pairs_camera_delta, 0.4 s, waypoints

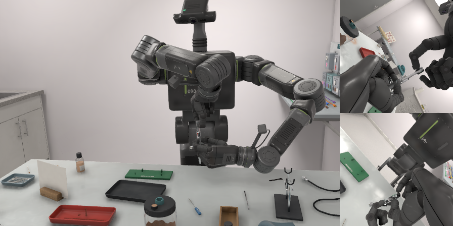R 92 42 972, 4 95 32, -13 -32 94, 8, tips 17 31 107, 18 64 108, 6 44 74, -10 40 66, -21 39 59. L 84 86 989, -71 -34 61, 69 -22 68, 0, tips 19 -36 106, 19 -55 108, 7 -45 62, -11 -43 55, -23 -42 51. Base. Camera 502, -4 -97 -24

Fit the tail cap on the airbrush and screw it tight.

R: position x=+0 y=-2 z=+0 rotation rx=+0.8 ry=+2.8 rz=-0.9 grip=-7 thumb thumb_x=+0 thumb_y=+5 thumb_z=+0 index index_x=+0 index_y=-6 index_z=+0 middle middle_x=+0 middle_y=+0 middle_z=+0 ring ring_x=+0 ring_y=+0 ring_z=+0 little little_x=+0 little_y=+0 little_z=-1 | L: rotation rx=+0.0 ry=+0.0 rz=-0.1 thumb thumb_x=+3 thumb_y=-19 thumb_z=-11 index index_x=+5 index_y=+20 index_z=-18 middle middle_x=+0 middle_y=+0 middle_z=-1 ring ring_x=+1 ring_y=+0 ring_z=+0 little little_x=+1 little_y=+0 little_z=-1 | base forward=+0 left=+0 turn_left=+0.1
